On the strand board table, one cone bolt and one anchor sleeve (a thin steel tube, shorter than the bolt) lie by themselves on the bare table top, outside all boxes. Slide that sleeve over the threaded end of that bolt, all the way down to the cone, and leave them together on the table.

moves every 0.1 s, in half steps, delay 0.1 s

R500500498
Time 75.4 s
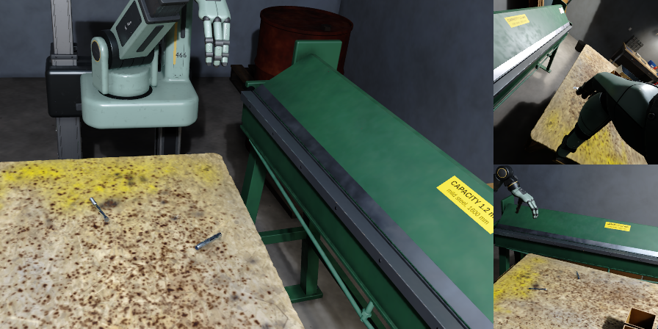C530 R492595542500600500526500404096t515488623i521606624m504606625r487607622e470562582

Rm500498500
Ri498500500m500481499r500489501
Ri496500500m500456485r500458494
Ri495500500m502445462r502437467
Rm502460457r503451448
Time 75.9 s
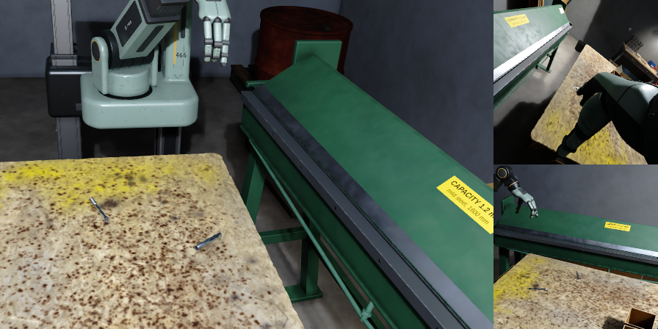C530 R492595542500600500526500404085t515488623i518605624m504571617r487575620e470562582

R498498498i498500500m502484470r502479458
Rr501497480
Rm500499494r500499493
Ri499500500m500500495r500500495
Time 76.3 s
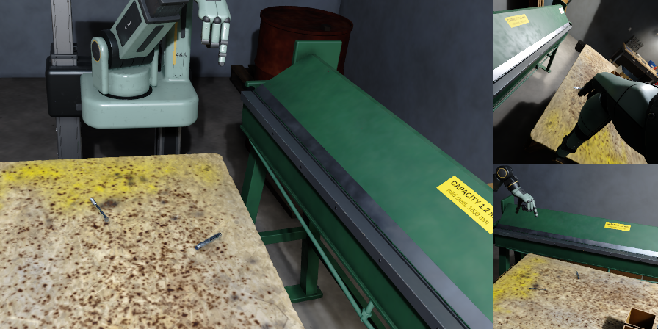C530 R492595542500600500526500404072t515488623i515605624m506544578r490540570e470562582

R500504488500498500500t500503501i500496501
R501512471500496500500t500507502i500493502
R502522451500492498500t500510501i500491501
R501532433500490498500t500511500i500490500
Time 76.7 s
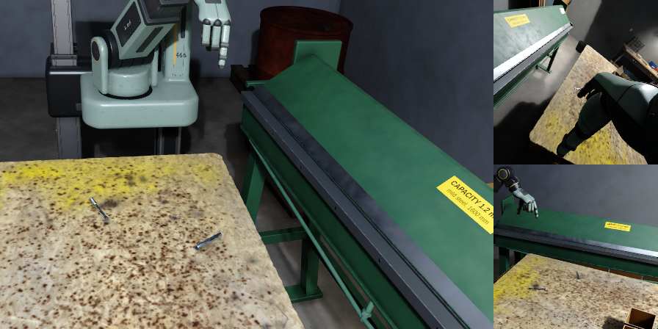C530 R492597540500600500528500404065t515492624i515600625m506544574r490540566e470562581

R503540416499486496500t500509499i500490496
R502546402499484496500t500509495i500490491
R503552394499484496500t500510488i500491487
R504554390497482496500t501511484i501491486
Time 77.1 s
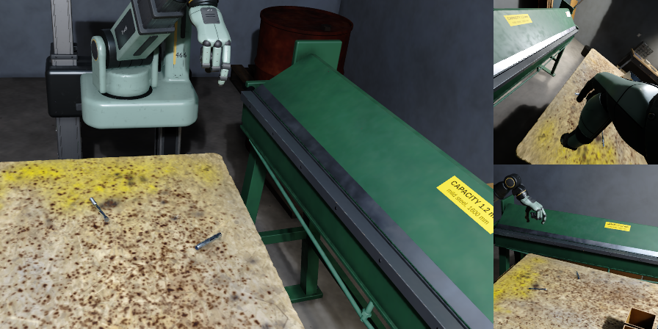C530 R493604525502600500536500407043t516506622i515584619m506544574r490540566e468567569

R504556390497482496500t500509487i501491491
R504558390497482496500t500508493i501491496
R504560390499482496500t500509497i501490499
R504560390497482496500t501510499i500495500
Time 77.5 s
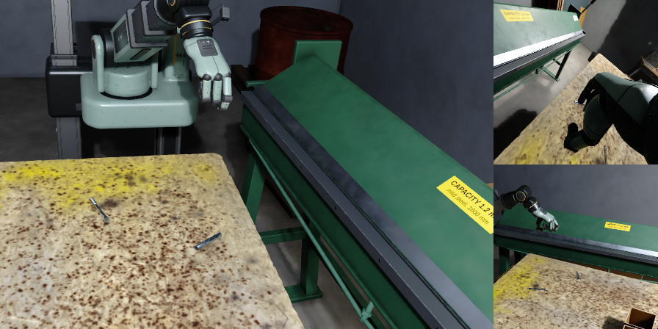C530 R494614505504600500546498411025t516519607i517573608m506544574r490540566e467575551

R504560390497482496500t501509500i500495500
R503562392497482496500t501500500i500498499
R503564392499482496500t501505498i502489496m500500498r500501498
R503566396499482496500t500497500i500498500m500500501r500501500
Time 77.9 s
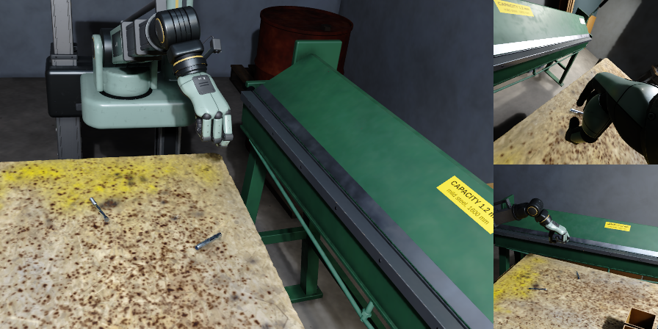C530 R495626486506600500556497417014t517526606i517567607m506544574r490540566e466584531

R504568398497482496500t500501500m500500501
R504572400497482496500t500502499i500498500m500500501
R503574406497484496500t501512496i502489495m500500497r500500497
R505574416499484496500t500501501i500501501m500500501r500499500
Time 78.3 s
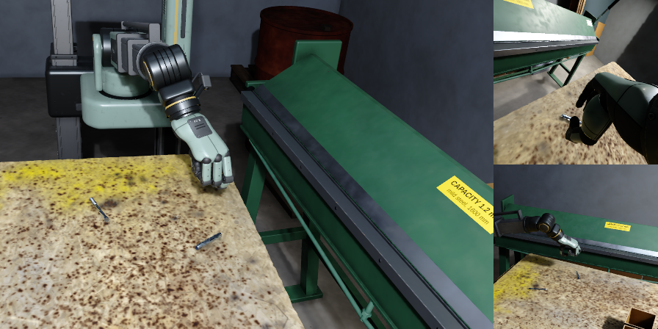C530 R496638468508600500565495424009t517529605i518562606m506544574r490541566e464594512

R503568433499486496500m500500501
R502562449500488498500
R501552467498490498500
R499542482t500499500
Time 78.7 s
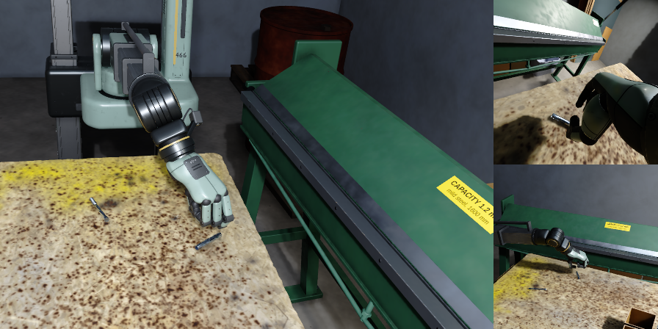C530 R496651456509600501571494430010t517529606i518564608m506544574r490540566e463605497

R499528492500496498500
hold
R500504498
hold
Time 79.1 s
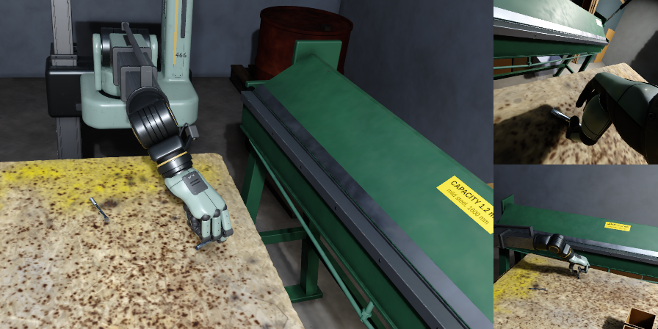C530 R496655455510599501573493432010t517529606i518565608m506544574r490540566e462611494

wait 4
R498496500
hold
hold
hold
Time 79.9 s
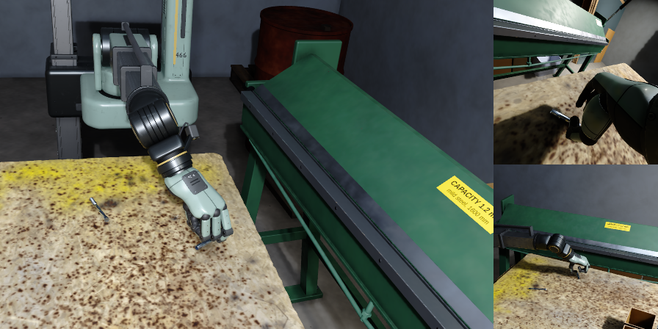C530 R496655455510599501573493432010t517529606i518565608m506544574r490540566e462610494

R499506506
R498514514
R499520516
R498522512
R499522506
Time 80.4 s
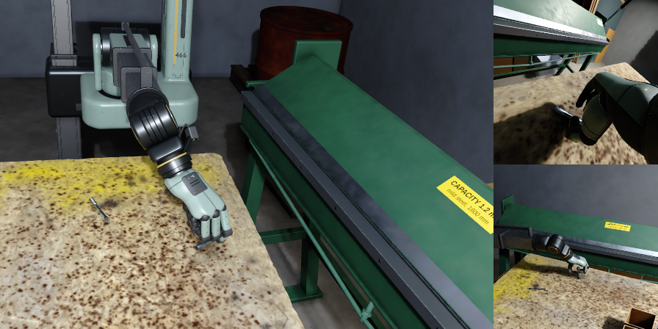C530 R496657457510599501573493432010t517529606i518565608m506544574r490540566e462612496

R500520502
R500514500
R500510500
hold
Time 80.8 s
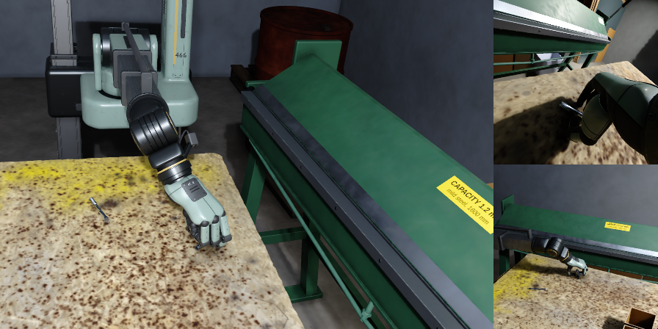C530 R496661457510599501573493432010t517529606i518565608m506544574r490540566e462615497

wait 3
Rt500501500i500498500
Rt500505500i500495500
hold
Ri500495500
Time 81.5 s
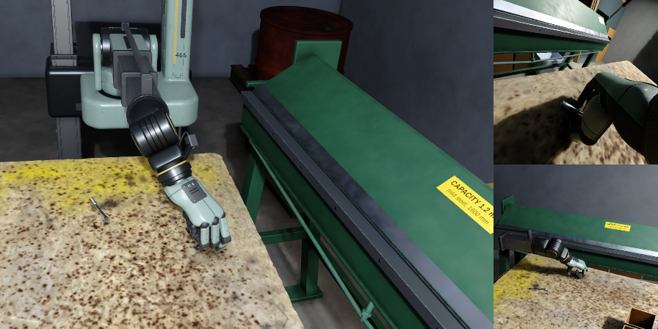C530 R496661458510599501573493432008t517530606i518563608m506544574r490540566e462616497

Rt500502500i500495500
Ri501495500
Rt500502500i501494499
Rt500499500i500499499
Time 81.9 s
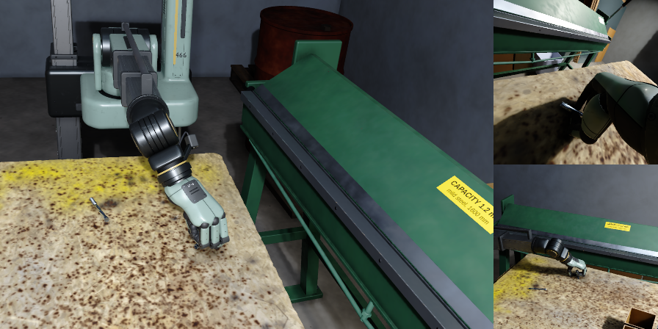C530 R496662457510599501573493432001t517534606i518557608m506543574r490540566e462616497

R500502500t500501499i500498498m500500499r500500499
Rt501504497i501496497m500500497r500500497
Rt501504498
Rt501504499i501496499m500500497r500500497
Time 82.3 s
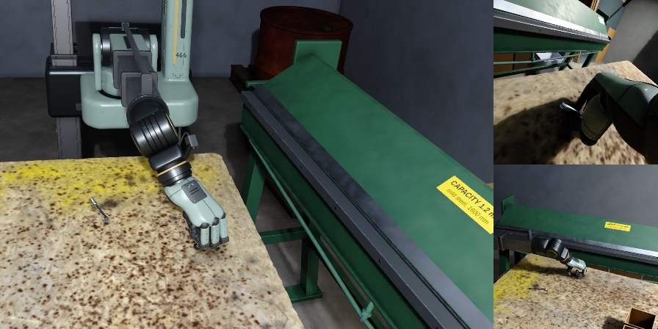C530 R496662458510599501573493432000t517535606i519555607m506544573r490540565e462616497

Rm500500497r500500497
R500502498m500500497
Rm500500497r500500497
hold
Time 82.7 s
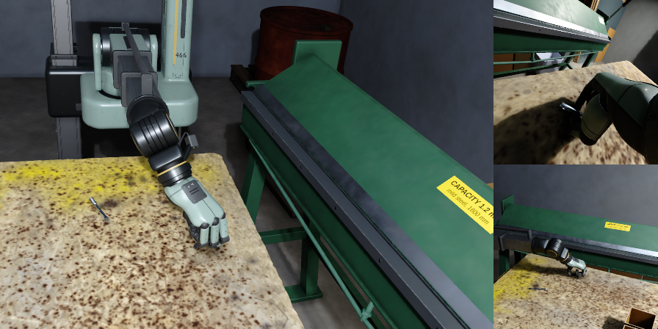C530 R496662457510599501573493432000t518535606i519555608m506544569r490540561e462616497

Rm500500497r500501497
hold
Rm500500497r500501498
hold
hold
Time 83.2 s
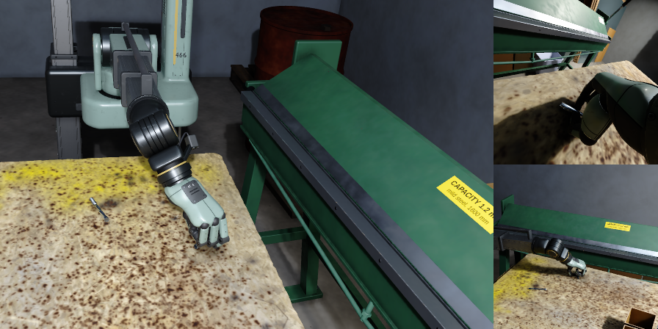C530 R496662457510599501573493432000t518535606i519555608m506544564r490541557e462616497

R500494500m500501499r500502499
R498486500500502502500
R496474501500512500500t500505498i500495498m500501499
R494464501498526500500
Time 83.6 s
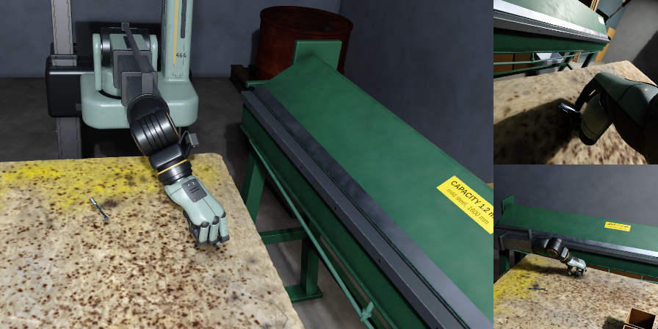C530 R496660457510600501572493431000t518535606i519555608m506545563r490543556e462615497

R485460505500538500500
R477462506500544500500
R467468507500546500500
R459476509498546500500
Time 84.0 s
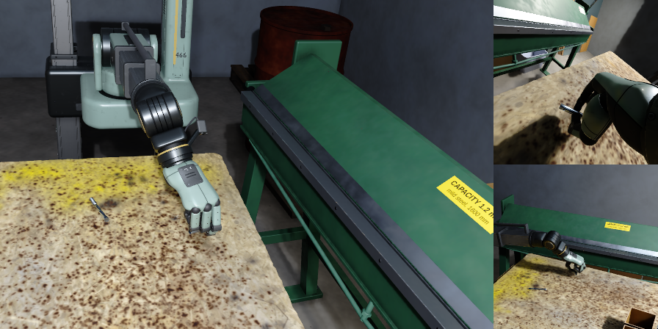C530 R493654458510600498555493417000t517535606i519555608m506545562r490543556e463610503

R455484509498546500500
R453488510500546500500
R453490510500546502500
R451492512500548502500
